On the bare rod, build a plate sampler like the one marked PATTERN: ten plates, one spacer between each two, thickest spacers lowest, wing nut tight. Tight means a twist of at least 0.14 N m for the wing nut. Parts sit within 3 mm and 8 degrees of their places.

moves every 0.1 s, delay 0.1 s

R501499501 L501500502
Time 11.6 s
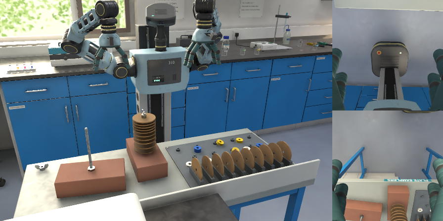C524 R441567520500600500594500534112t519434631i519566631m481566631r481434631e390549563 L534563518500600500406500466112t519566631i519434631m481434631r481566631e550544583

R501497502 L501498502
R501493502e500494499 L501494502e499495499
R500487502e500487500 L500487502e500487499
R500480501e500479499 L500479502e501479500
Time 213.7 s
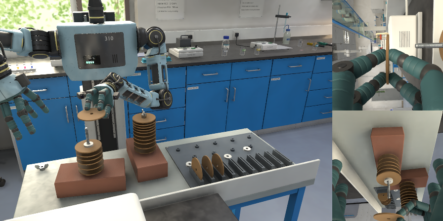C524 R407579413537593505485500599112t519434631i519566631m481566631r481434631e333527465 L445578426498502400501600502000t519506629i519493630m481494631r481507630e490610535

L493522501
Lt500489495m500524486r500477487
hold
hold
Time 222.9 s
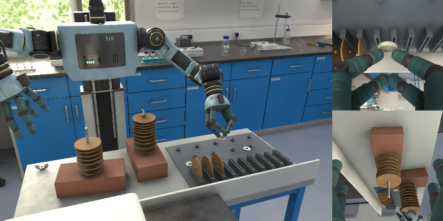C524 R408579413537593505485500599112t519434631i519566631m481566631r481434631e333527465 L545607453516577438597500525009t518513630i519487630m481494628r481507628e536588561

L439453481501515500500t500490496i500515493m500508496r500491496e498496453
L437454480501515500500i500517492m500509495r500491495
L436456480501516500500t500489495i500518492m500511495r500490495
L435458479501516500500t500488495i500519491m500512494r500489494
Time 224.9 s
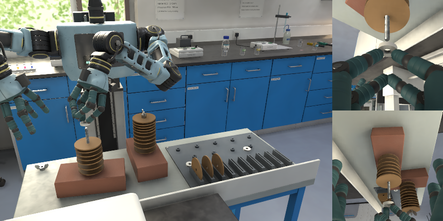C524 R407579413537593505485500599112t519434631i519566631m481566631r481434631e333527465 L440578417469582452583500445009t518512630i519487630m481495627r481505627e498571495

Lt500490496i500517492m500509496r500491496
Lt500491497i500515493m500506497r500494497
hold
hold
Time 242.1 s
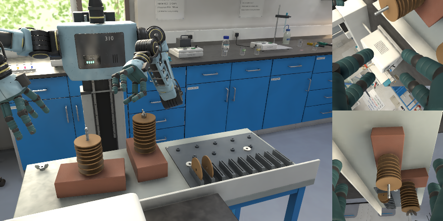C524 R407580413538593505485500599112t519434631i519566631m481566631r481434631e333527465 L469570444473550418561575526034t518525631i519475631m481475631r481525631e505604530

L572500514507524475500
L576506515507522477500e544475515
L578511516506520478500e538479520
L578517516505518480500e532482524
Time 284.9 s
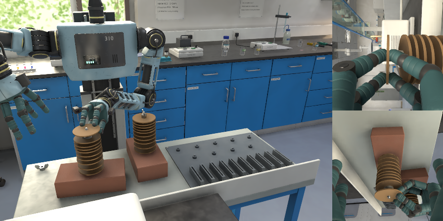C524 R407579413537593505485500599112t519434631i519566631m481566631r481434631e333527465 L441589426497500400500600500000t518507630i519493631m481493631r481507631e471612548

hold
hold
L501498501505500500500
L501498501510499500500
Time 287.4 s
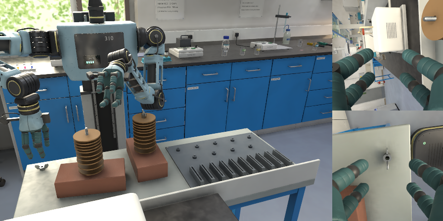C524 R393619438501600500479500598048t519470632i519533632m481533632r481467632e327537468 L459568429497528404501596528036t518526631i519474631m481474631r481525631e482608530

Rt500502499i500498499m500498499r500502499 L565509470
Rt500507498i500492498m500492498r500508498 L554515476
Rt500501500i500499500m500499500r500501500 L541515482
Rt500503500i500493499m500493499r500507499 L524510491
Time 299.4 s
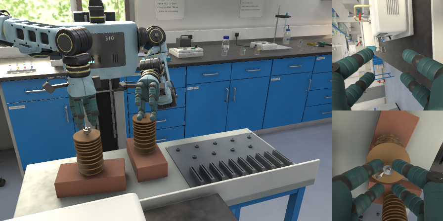C524 R441582419500600500432501573011t519487631i519514631m481513631r481487631e373524455 L484573417498528404501596528036t518526631i519474631m481474631r481526631e496606528

R499500501500434500500m500501500
R500500502500434500500
R500500502499434500500e501504499
R500499502499434500500
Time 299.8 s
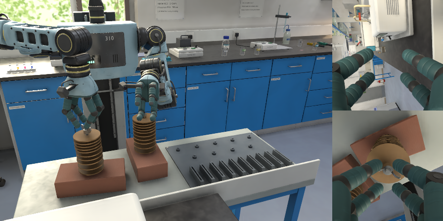C524 R441582419500600500401500511012t519486631i519514631m481514631r481486631e373526454 L484573417498528404501596528036t518526631i519474631m481474631r481526631e496606528

R499500501499434500500
R499502501500436500500
R500508501500450500500
R500512501500470500500
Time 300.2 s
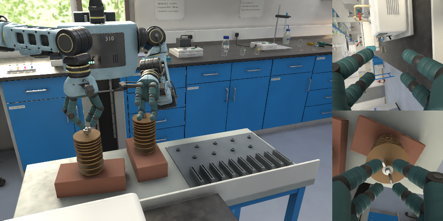C524 R441583419500600500429500430012t519486631i519514631m481514631r481486631e372529453 L484572417498528404501596528036t518526631i519474631m481474631r481526631e496606528

R500512501500503500500
R500508501500532500500
R499504501500555500500
R499501501500566500500e503494501
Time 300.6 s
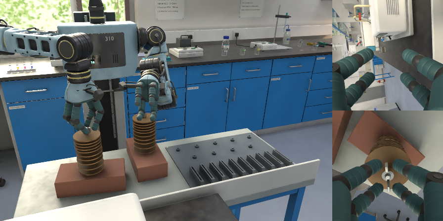C524 R441586419500600500430500429012t519486631i519514631m481514631r481486631e372530453 L484573417498528404501596528036t518526631i519474631m481474631r481526631e496606528

R500499501500571500500
R500499501500572500500m500499500
R500499501500573500500
R500500501500573500500
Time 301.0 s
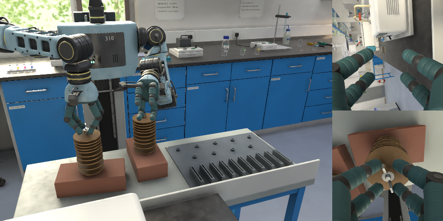C524 R441587419500600500400500504013t519485631i519514631m481515631r481486631e373528454 L484572417498528404501596528036t518526631i519474631m481474631r481526631e496606528

R500499502500572500500m500498500
R500499502500572500500t500501500e503491503
R500499501500572500500
R500500501500573500500m500497499
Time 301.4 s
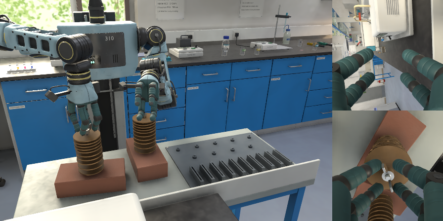C524 R441587419500600500449500586013t519485631i519514631m481515632r481486631e373525454 L484573417498528404501596528036t518526631i519474631m481474631r481526631e496606528

R500500501500573500500
R500499501500572500500
R500499501500569500500
R500498501500561500500
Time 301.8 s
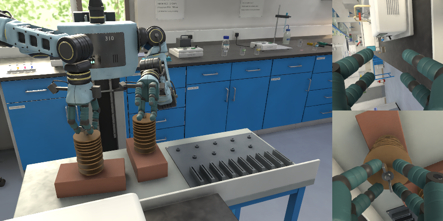C524 R441587419500600500523500597012t519486631i519514631m481514631r481486631e374523455 L484573417498528404501596528036t518526631i519474631m481474631r481526631e496606528

R499493501500531500500
R500487501500497500500
R499487501500463500500e500498501
R499490501500443500500
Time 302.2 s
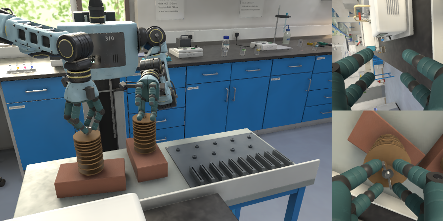C524 R441585419500600499564500577012t519486631i519514631m481514631r481486631e374521456 L484573417498528404501596528036t518526631i519474631m481474631r481526631e496606528

R500494502500432500500m500501500
R500497502500429500500
R500499501500428500500
R499499501499428500500
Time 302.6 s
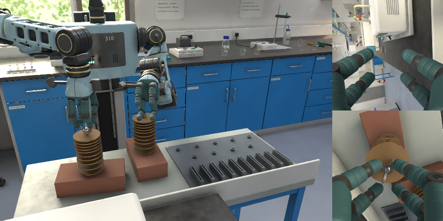C524 R441582419500600500494500600012t519486631i519514631m481513631r481486631e374522455 L484573417498528404501596528036t518526631i519474631m481474631r481526631e496606528

R499500501499428500500
R500500502499428500500
R500500502500428501500e502505499
R500499501500428500500
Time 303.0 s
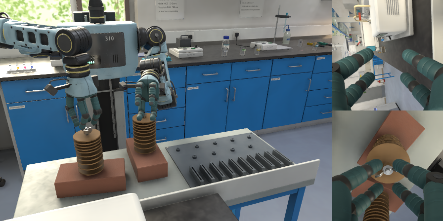C524 R441582419500600500419500559012t519486631i519514631m481514631r481486631e373525454 L484572417498528404501596528036t518526631i519474631m481474631r481526631e496606528

R500499501500428500500
R500500501499428500500
R500501501499428500500
R499502501499432500500
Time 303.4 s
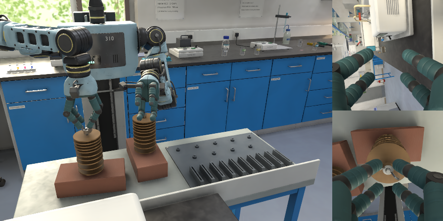C524 R441582419500600500403500476012t519486631i519514631m481514631r481486631e373527454 L484573417498528404501596528036t518526631i519474631m481474631r481526631e496606528

R499507501500447500500
R499511501500466500500
R500510501500483500500
hold
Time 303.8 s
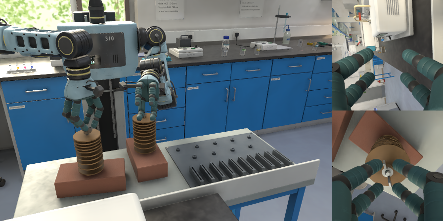C524 R441584419500600500440500420012t519486631i519514631m481514631r481486631e372530453 L484573417498528404501596528036t518526631i519474631m481474631r481526631e496606528

hold
hold
hold
hold
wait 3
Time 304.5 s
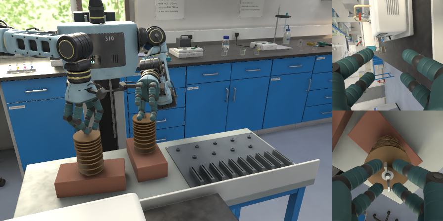C524 R441586419500600500445500417012t519486631i519514631m481514631r481486631e372531453 L484573417498528404501596528036t518526631i519474631m481474631r481526631e496606528

R499500502500519500500
R499502502500539500500e501496501
R499502501500558500500
R500501501500566500500
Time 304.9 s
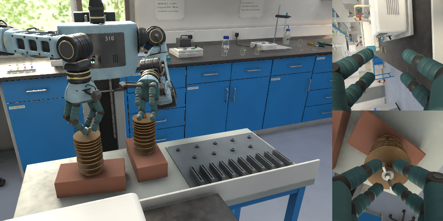C524 R441586419500600500424500435012t519486631i519514631m481515631r481486631e372530453 L484572417498528404501596528036t518526631i519474631m481474631r481526631e496606528

R500500501500571500500
R500500501500572499500
R500500501500573499500m500499500e502493502
R499499501500572500500t500500499
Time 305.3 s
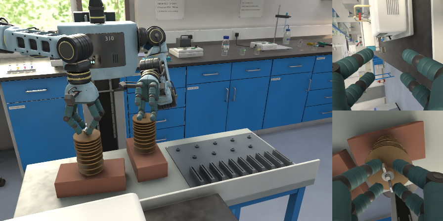C524 R441587419501600500401501515012t519486631i519514631m481515631r481486631e372529453 L484573417498528404501596528036t518526631i519474631m481474631r481526631e496606528

R499499501500572500500
R500499502500572500500
R500500502500573500500m500498500
R500500502501573500500t500501500
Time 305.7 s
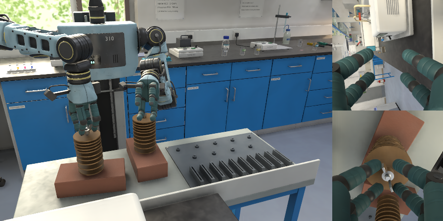C524 R441587419500600499449501586013t519485631i519514631m481515631r481486631e373526454 L484573417498528404501596528036t518526631i519474631m481474631r481526631e496606528

R500499501501573500500
R500499501500572500500t499502500m500498499e505491503
R500499501500569500500
R500498501500561500500
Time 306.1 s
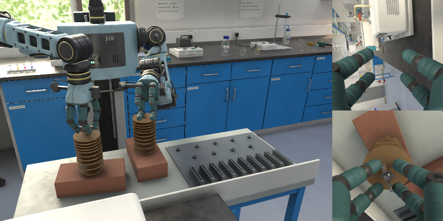C524 R441587419500600500534500594013t518485631i519514631m481515631r481486631e374524455 L484572417498528404501596528036t518526631i519474631m481474631r481526631e496606528

R500493501500531500500
R500488501500497500500
R500487501500463500500t501501500
R499489501500443500500
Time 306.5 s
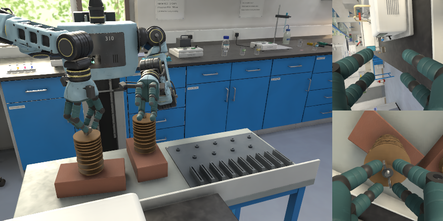C524 R441584419500600500560500580012t518486631i519514631m481514631r481486631e374521456 L484573417498528404501596528036t518526631i519474631m481474631r481526631e496606528

R499494502500432500500t501500500m500501500
R499497501500429500500t500499500
R500499502500428500500
R500499501499428500500e500506498
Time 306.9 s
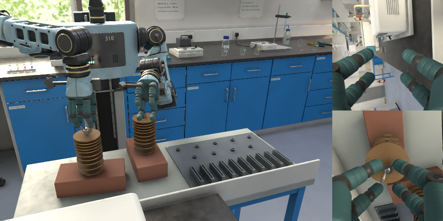C524 R441582419500600500483500599012t519486631i519514631m481514631r481486631e373523455 L484573417498528404501596528036t518526631i519474631m481474631r481526631e496606528

R500500501499428500500
R499500501499428500500
R500500502500428500500
R500499501500428500500
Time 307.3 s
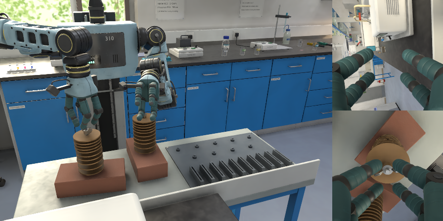C524 R441582419500600500413500550012t519486631i519514631m481514631r481486631e373525454 L484573417498528404501596528036t518526631i519474631m481474631r481526631e496606528

R500500501500428500500
R499500501499428500500e500504499
R500500501499428500500
R499502501499432500500
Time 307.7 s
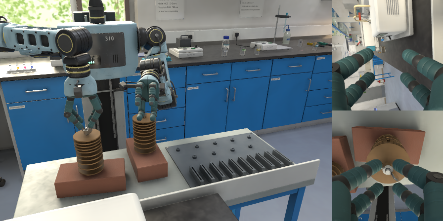C524 R441582419500600500406500465012t519486631i519514631m481514631r481486631e373528454 L484573417498528404501596528036t518526631i519474631m481474631r481526631e496606528

R500507501500447500500
R499512501500469500500
R500511501500502500500
R500508501500532500500
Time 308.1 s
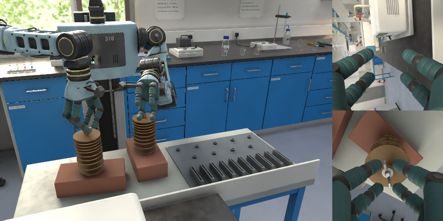C524 R441585419500600500440500420012t519486631i519514631m481514631r481486631e372530453 L484573417498528404501596528036t518526631i519474631m481474631r481526631e496606528

R500503501500555500500
R500501501500566500500
R499500501500571500500e503494501
R499500502500572499500t500501500m500499500
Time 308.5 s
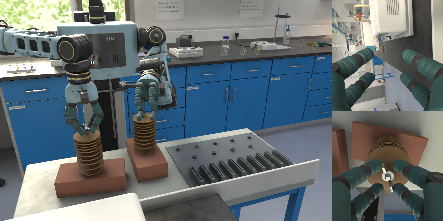C524 R441587419500600500404500471013t518485631i519514631m481515631r481486631e372530453 L484572417498528404501596528036t518526631i519474631m481474631r481526631e496606528

R500500502500572499500
R500500501500572500500m500498500
R500500501500572500500
R500499501500573500500e504492502
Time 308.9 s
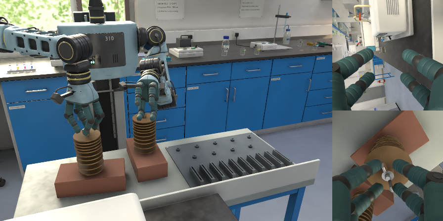C524 R441587419500600500417501556013t518485631i519514631m481515631r481486631e372528453 L484573417498528404501596528036t518526631i519474631m481474631r481526631e496606528

R500499502500573500500t500501500m500498500
R500499502500573500500
R500500501500572500500
R500499501500572499500
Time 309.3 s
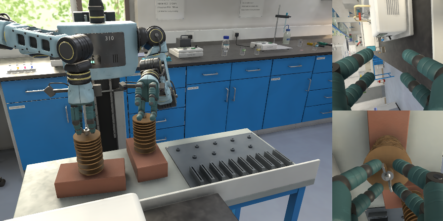C524 R441587419500600499491501600012t518485631i519514631m481514631r481486631e373525454 L484573417498528404501596528036t518526631i519474631m481474631r481526631e496606528

R500499501500569499500
R499499501501563500500t500501499m500498499e505492503
R500500501501543500500
hold
